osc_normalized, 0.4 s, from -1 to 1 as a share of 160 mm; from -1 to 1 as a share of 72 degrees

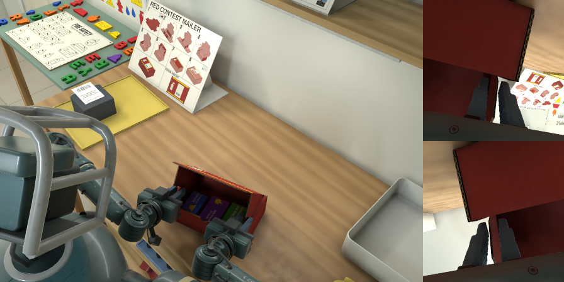R 462 -165 95, 93 -1 -37, 2 100 2, 16. L 462 41 94, 93 1 -38, -3 100 -3, 16. Base. Camera -145 -402 997, 63 35 -69, 48 -87 0

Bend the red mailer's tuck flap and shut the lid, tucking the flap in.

[-0.133, -0.313, 0.107, 0.043, 0.237, 0.124, 0.45, -0.180, 0.233, 0.169, 0.090, 0.216, -0.094, 0.45, 0.000, 0.000, 0.000]
